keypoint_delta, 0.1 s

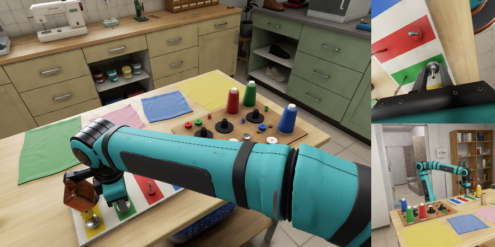R -201 539 340, 0 100 0, 36 0 -93, 29. Camera 579, -3 63 78, 100 6 0

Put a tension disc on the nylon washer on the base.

R500501500495500511504500487
